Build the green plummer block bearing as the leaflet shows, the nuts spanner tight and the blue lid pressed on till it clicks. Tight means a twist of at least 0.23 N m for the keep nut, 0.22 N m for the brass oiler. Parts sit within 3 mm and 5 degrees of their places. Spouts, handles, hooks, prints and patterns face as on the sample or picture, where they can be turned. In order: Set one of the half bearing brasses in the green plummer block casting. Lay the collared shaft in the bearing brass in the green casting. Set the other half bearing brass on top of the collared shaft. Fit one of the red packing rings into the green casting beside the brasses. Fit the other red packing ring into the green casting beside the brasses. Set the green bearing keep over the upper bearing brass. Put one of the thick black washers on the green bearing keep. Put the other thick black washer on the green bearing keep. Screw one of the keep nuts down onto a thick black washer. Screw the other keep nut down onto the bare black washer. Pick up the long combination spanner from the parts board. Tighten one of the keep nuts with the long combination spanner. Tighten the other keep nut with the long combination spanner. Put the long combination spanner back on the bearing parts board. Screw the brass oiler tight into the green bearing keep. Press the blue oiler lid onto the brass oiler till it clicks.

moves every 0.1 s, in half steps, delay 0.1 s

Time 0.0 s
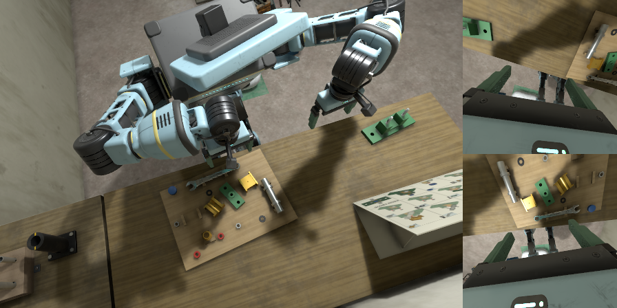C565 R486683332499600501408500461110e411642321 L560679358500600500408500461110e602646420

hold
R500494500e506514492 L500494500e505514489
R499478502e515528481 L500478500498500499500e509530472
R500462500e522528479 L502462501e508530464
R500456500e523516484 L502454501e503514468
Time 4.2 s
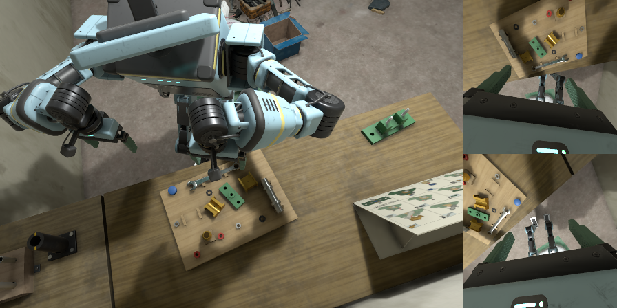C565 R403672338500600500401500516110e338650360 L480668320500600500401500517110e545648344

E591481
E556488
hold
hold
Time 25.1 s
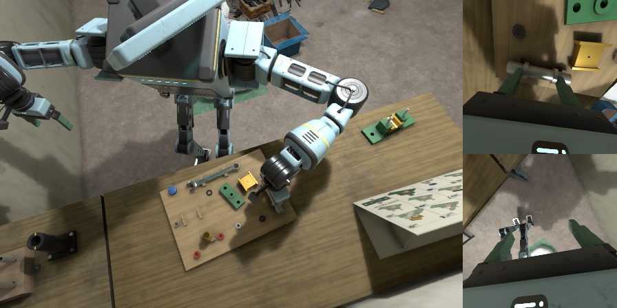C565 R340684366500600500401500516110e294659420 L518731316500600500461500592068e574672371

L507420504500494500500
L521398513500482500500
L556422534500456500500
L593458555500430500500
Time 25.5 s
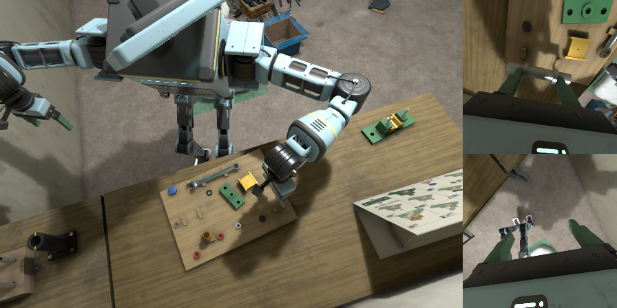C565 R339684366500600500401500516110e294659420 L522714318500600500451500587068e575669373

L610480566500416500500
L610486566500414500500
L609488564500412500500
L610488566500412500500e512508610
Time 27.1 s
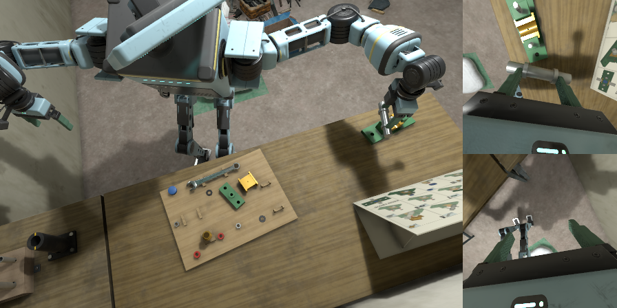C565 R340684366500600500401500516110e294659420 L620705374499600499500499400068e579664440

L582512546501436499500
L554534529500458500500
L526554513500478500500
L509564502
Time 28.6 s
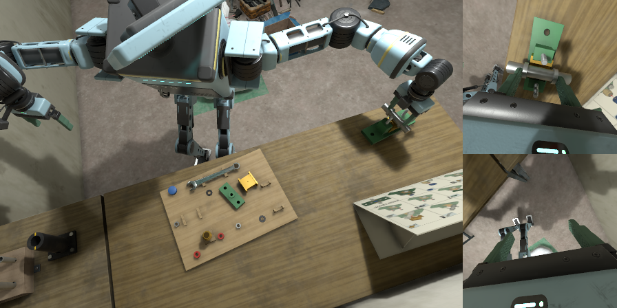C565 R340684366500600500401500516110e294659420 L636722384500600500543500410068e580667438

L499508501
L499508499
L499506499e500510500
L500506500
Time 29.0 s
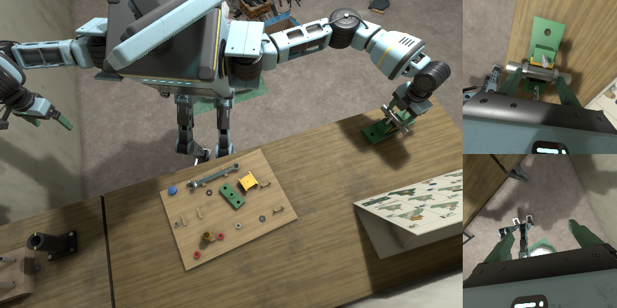C565 R340684366500600500401500516110e294659420 L636725384500600500543500410068e580668438

L499506501
L499506501
L500506500
L500504500
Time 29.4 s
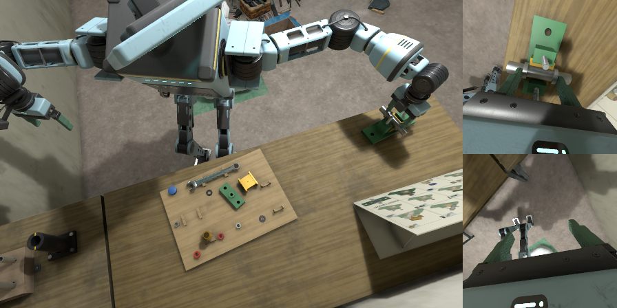C565 R340684366500600500401500516110e294659420 L636727384500600500543500410068e580669438

L500502500
hold
hold
L500498500
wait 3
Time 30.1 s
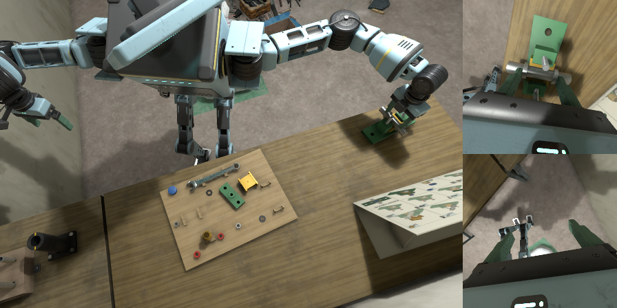C565 R340684366500600500401500516110e294659420 L636727384500600500543500410068e580669438

L500496500
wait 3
L500500500500500500510
L500500500500500500508
hold
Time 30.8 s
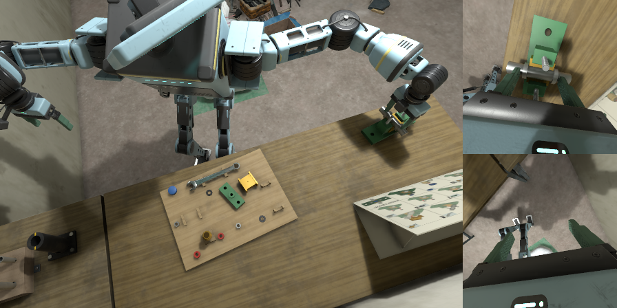C565 R340684366500600500401500516110e294659420 L636727384500600500543500410078e580669438

hold
L500496500
L500480500
L497458500500500500488
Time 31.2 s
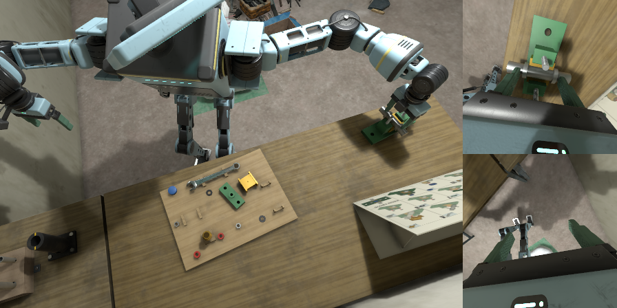C565 R340684366500600500401500516110e294659420 L636726384500600500543500410076e580669438

L490428496500502500500
L474414485500508500500
L438444464500520500500
L406482446501530499500e495502514
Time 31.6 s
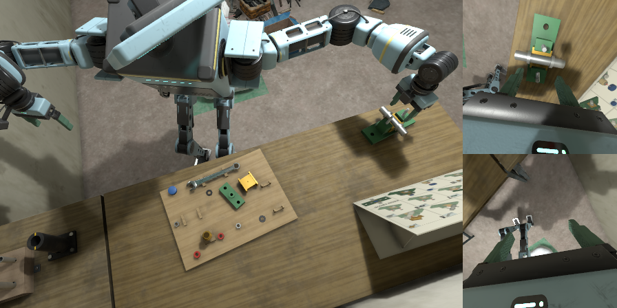C565 R340684366500600500401500516110e294659420 L632711381500600500539500408064e579665438

L392504438500534500500e498510509
L389512436500536500500e501510499
L389514436500536500500
L388514433500536503500
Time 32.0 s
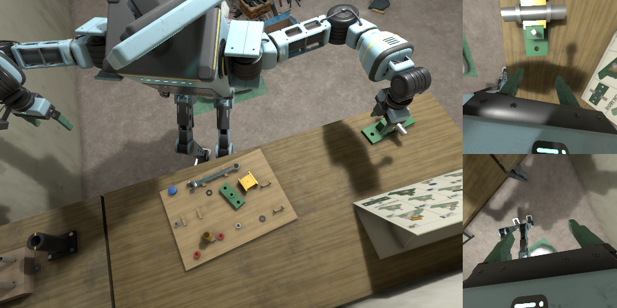C565 R340684366500600500401500516110e294659420 L608712368501600500514500401064e579665440

L390514434500536503500
L388512433500536500500e514506451
L391510436500534500500e515510441
L390512437499534501500e513504437
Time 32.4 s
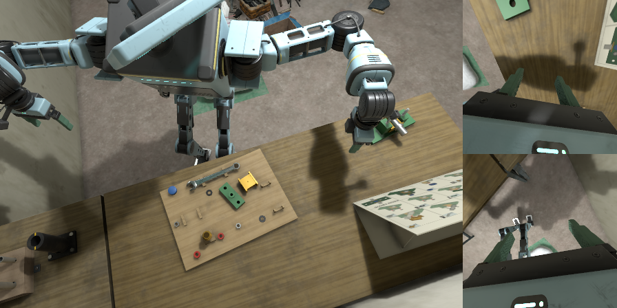C565 R340685366500600500401500516110e294659420 L584714353501600500487500401064e581666433

L389512439499536501500e511504424
L388512443501536501500e509506414
L385510449501534501500e506508412
L381512456499536501500
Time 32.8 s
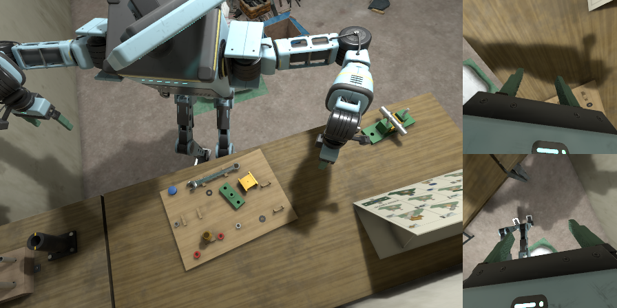C565 R340684366500600500401500516110e294660420 L559717340501600500461501408064e584667417

L380512463499536501500
L379510470500534500500
L375510475500534500500
L374512482499534501500
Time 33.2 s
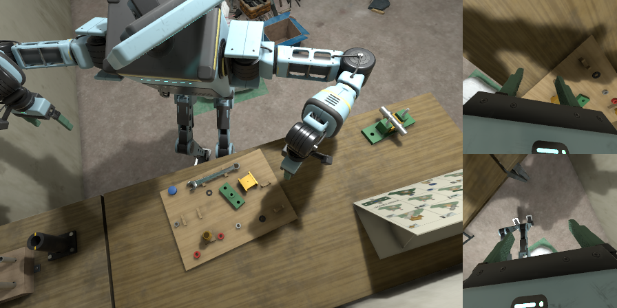C565 R340684366500600500401500516110e294659420 L532719333501600500438501422064e583669396

L374512485499534501500
L380512487500532500500e451510392
L397522489500528500500e449508407
L422532492499522501500
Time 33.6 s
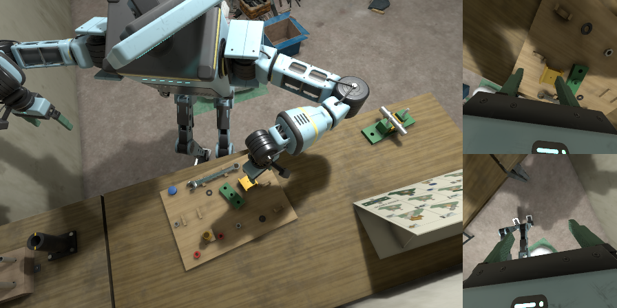C565 R340684366500600500401500516110e294659421 L505722330501600500420500440064e574671372

L456540496500512503500
L484538500501504501500
L499524499
hold
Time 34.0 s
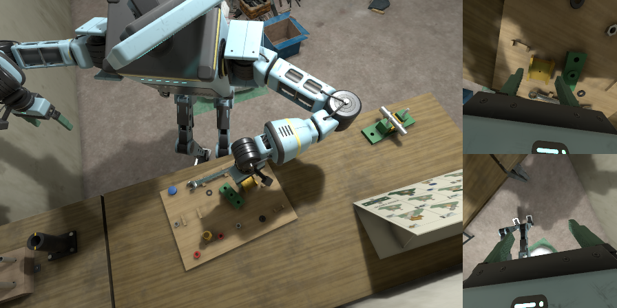C565 R340684366500600500401500516110e294659420 L497730330500600500416500446064e568675362

hold
L500502500
L500510500500502500500
L500520500500504500500
L500524500
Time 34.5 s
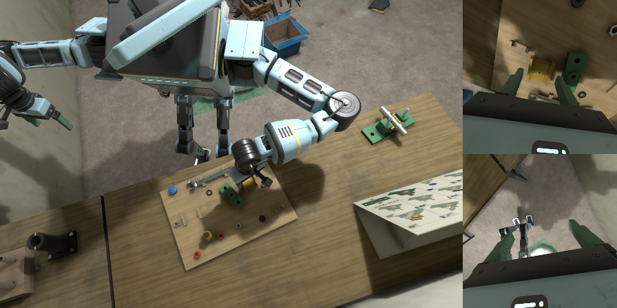C565 R340684366500600500401500516110e294659421 L497731329500600500416500446064e568675362

L500522500
L500514500
hold
hold
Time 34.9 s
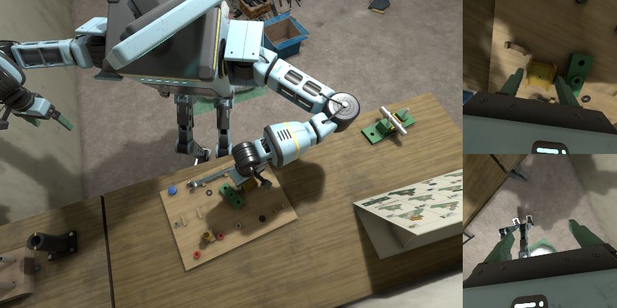C565 R340684366500600500401500516110e294659421 L497736329500600500415500447064e568677362

hold
L500500500500500500477
hold
hold
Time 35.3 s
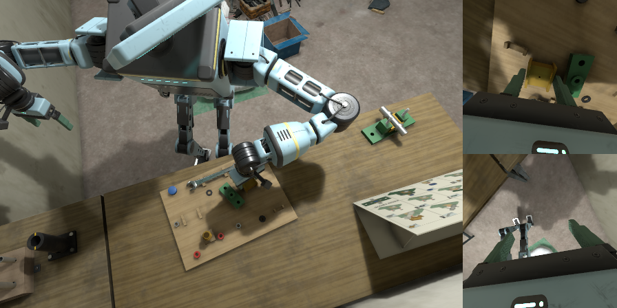C565 R340684366500600500401500516110e294659421 L497736329500600500415500447051e568677362

hold
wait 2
L500490500
L500470500
L501438501
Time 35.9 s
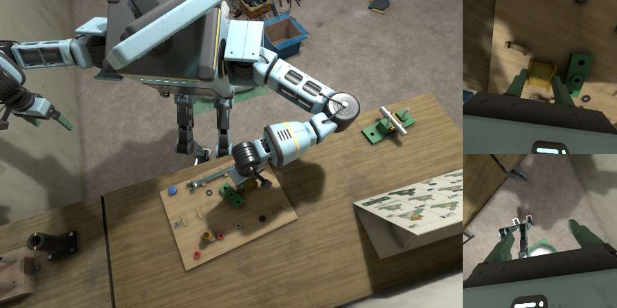C565 R340684366500600500401500516110e294659421 L497735329500600500415500447051e568677362

L507406501500498500500
L534406504500490500500
L577436510500478500500
L611466513500470500500
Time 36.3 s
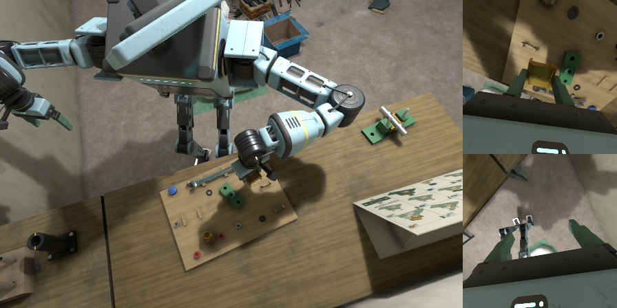C565 R339684366500600500401500516110e294659421 L502717330500600500418500443051e570672365

L624482514500468500500
L626488515500466500500
L626490518499464499500
L622490523499464499500e523494601
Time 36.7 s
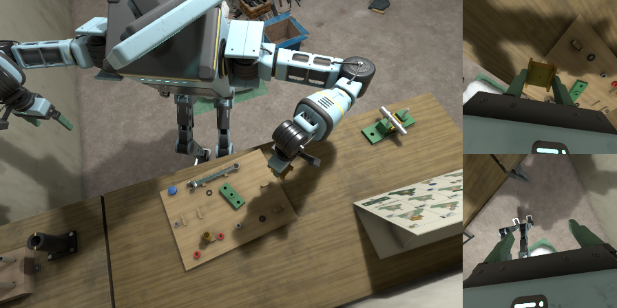C565 R340684366500600500401500516110e294659421 L530713333499600500435499424051e581669388

L622490528500464500500e514498598
L620490537500466500500e507500595
L617490543501466499500e503500591
L613490550501464499500e496500582
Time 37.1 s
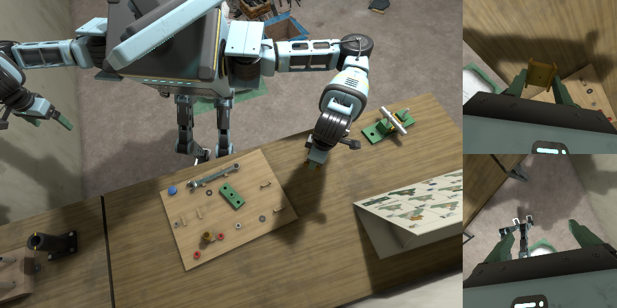C565 R340684366500600500401500516110e294659420 L557712340500600500457499410051e584668410

L611488556500464500500e492498581
L611488561500464500500e489498576
L610490563500464500500e487498566
L607490563501464499500e486498557
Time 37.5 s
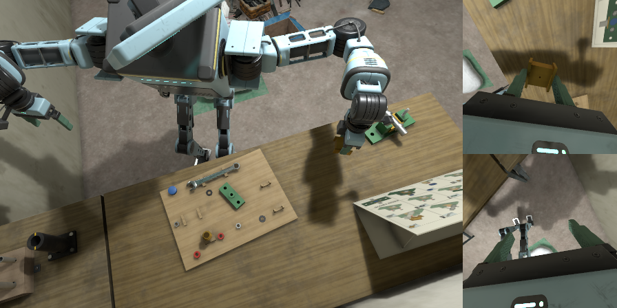C565 R340684366500600500401500516110e294659420 L582710352499600500484500401051e582668428

L606490562501466499500e487496545
L607490563500466500500e488498538
L609490564500464500500e492488525
L608488562500466497500e493472517
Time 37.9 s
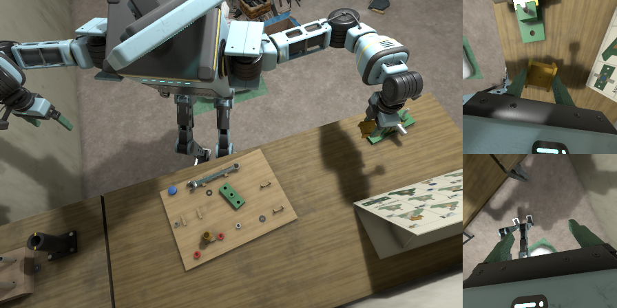C565 R340684366500600500401500516110e294659420 L605708366499600500510500401051e580667438

L610488563500466497500
L603494559500466500500
L594504551500468500500
L569522537501478499500
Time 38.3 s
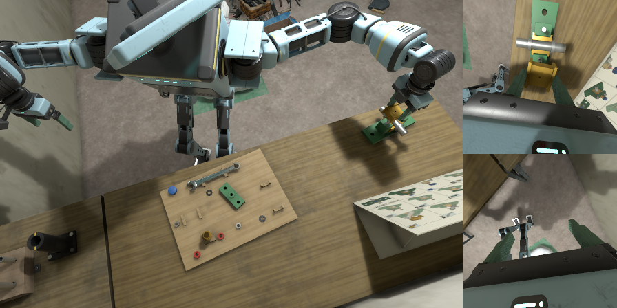C565 R340684366500600500401500516110e294659421 L629707380499600499536500407051e579663440

L537546519501490499500
L514556505500496500500
L503552497
L500536497
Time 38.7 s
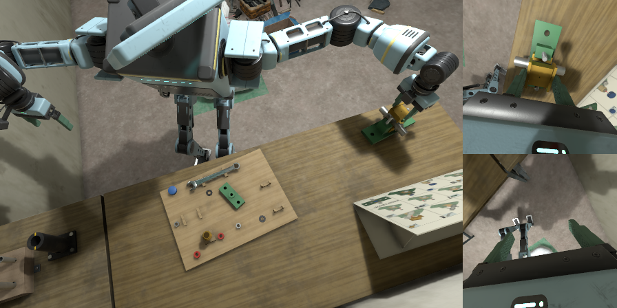C565 R340684366500600500401500516110e294659421 L636717384499600500543500410051e580665438

hold
hold
L499496499
hold
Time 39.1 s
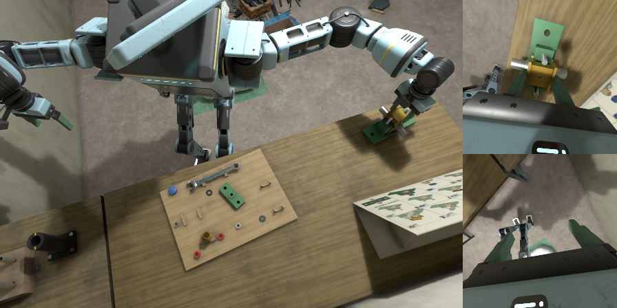C565 R340684366500600500401500516110e294659420 L636721384500600500543500410051e580666438

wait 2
L499502499
L499506499
L500508500
L500508500
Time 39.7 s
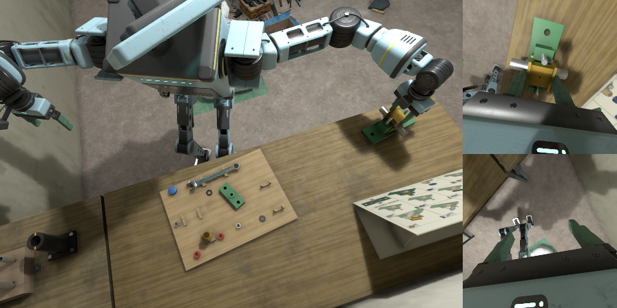C565 R340684366500600500401500516110e294659420 L636722384500600500543500410051e580666438

L499508501
L497510500
L500498500500500500500
hold
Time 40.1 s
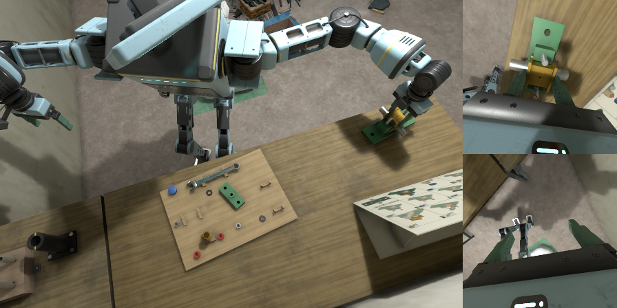C565 R339684366500600500401500516110e294659420 L636723384500600500543500410051e580666438

hold
hold
hold
hold
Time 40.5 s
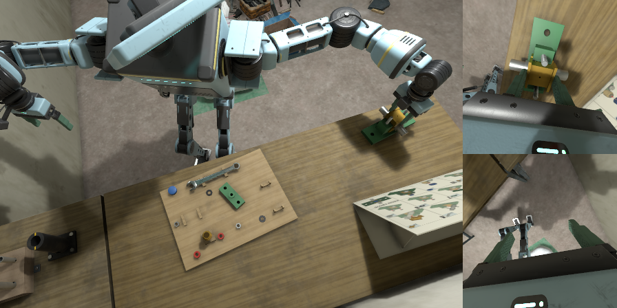C565 R340684366500600500401500516110e294659420 L636723384500600500543500410051e580666438

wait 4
L497498500
hold
L499500501
L500504500
L500508500
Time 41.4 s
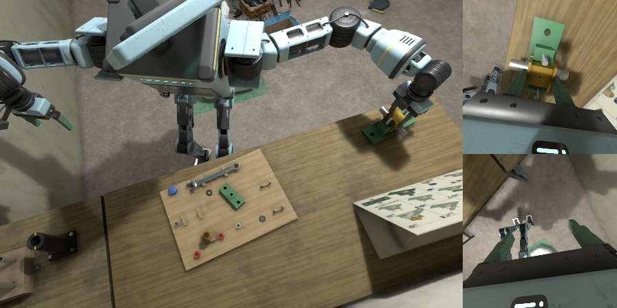C565 R340684366500600500401500516110e294659420 L636723384500600500543500410051e580666438

L500508500
L500508500
L500508500
L500506500
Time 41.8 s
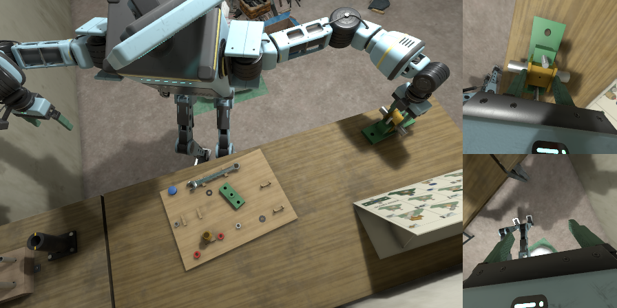C565 R340684366500600500401500516110e294659420 L636725384500600500543500410051e580667438

hold
hold
L500498500500500500500
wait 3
L500500500500500500510
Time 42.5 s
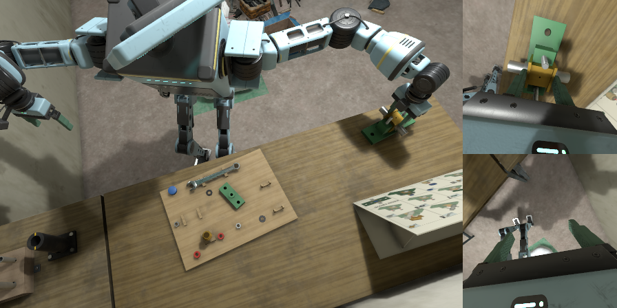C565 R340684366500600500401500516110e294659420 L636726384500600500543500410051e580667438

L500500500500500500508
hold
hold
L500494500
L500478500
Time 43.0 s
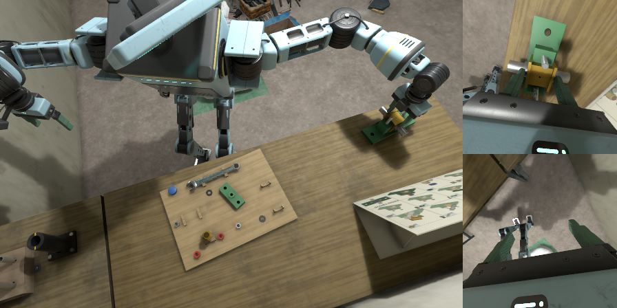C565 R340684366500600500401500516110e294659420 L636726384500600500543500410059e580667438

L494454498499500499477
L480424490499502499500
L457422476500506500500
L425458455500510500500
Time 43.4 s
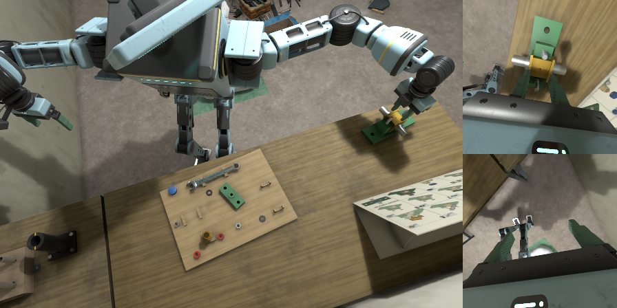C565 R340684366500600500401500516110e294659420 L634716383500600499543499410036e579664439

L401492436500512500500e499502504
L391506430501514501500e501510499
L388510430501514501500
L387510429500514500500
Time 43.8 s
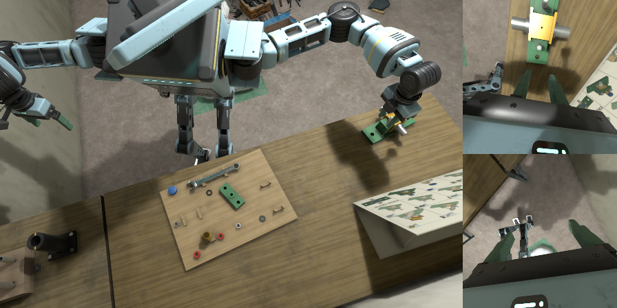C565 R340684366500600500401500516110e294659420 L615711371500600500535500406036e579663440

L388510430500514500500
L391510430499514501500e513508458
L391510430499514501500e515512444
L391508430500514500500e514508433
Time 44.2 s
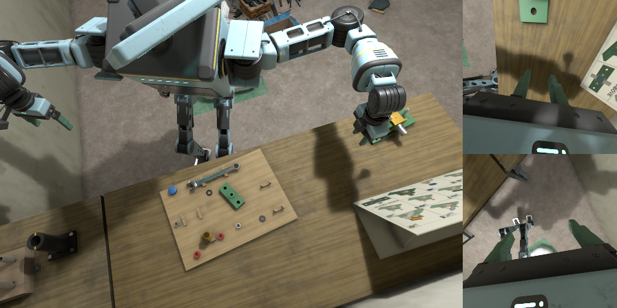C565 R339684366500600500401500516110e294659421 L590713355501600500524500403036e581663433

L391508430500514500500e514510421
L393510431500514503500
L393508431499512501500
L390510431500512500500
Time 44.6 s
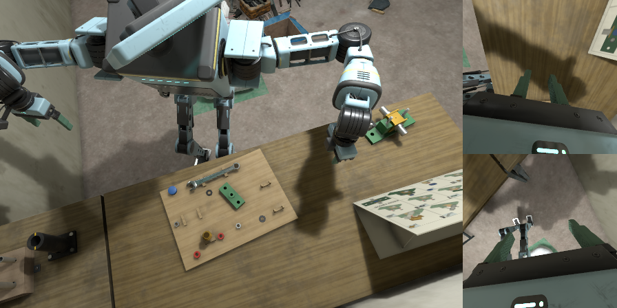C565 R340684366500600500401500516110e294659421 L566714340501600500514500401036e584665416

L391508430500514500500
L393508431499514501500
L391508430499514501500
L393508431500514500500
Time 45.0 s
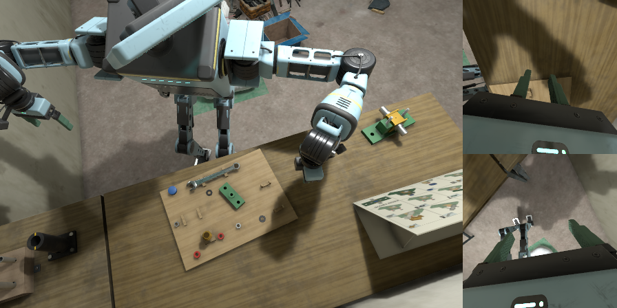C565 R340684366500600500401500516110e294659421 L542717325501600500504500400036e582668392

L393508431500514500500
L393508431499514501500e441514392
L391508430499514501500e433510398
L391508430499514501500e422510401
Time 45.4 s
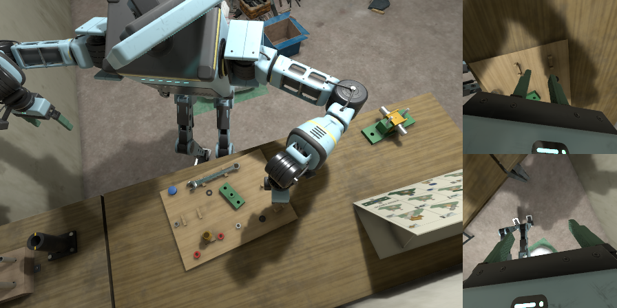C565 R340684366500600500401500516110e294659420 L518718310500600500493500400036e571673367

L391508430500512500500e414510407
L391510430500514500500e407506415
L394508433499514501500
L397510435499512501500
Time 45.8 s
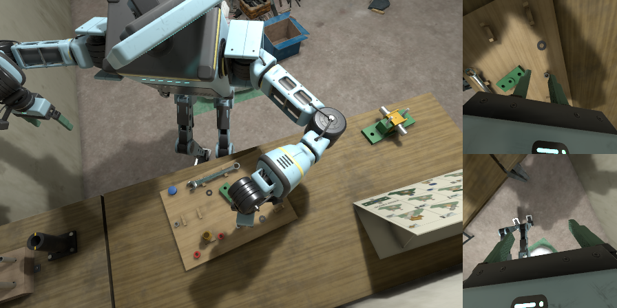C565 R340685366500600500401500516110e294659421 L494720295500600500483500401036e552674346

L412522443500510500500
L443542462499508499500
L472556480
L494556492499502501500
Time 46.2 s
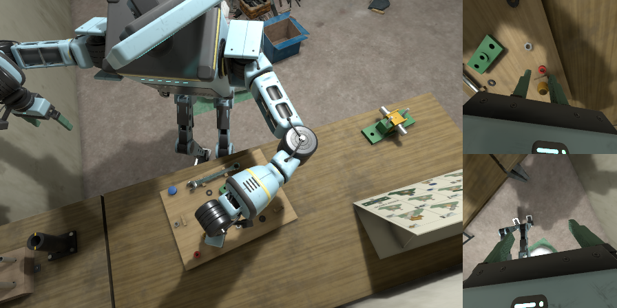C565 R339684366500600500401500516110e294659421 L475725284501600500476501403036e533677335

L500542497
L500522500
hold
hold
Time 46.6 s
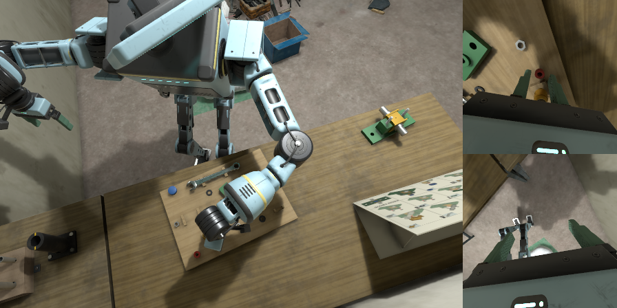C565 R340684366500600500401500516110e294659421 L474734283500600500475500403036e532681335

hold
L501510499e504496501
L500520500
L499524499
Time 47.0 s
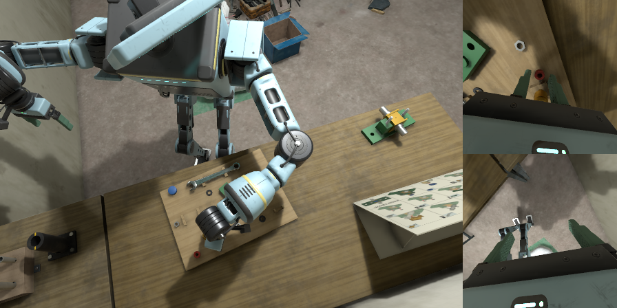C565 R340685366500600500401500516110e294659421 L474736282500600500475500403036e532681335

L499524499
L500516500
hold
hold
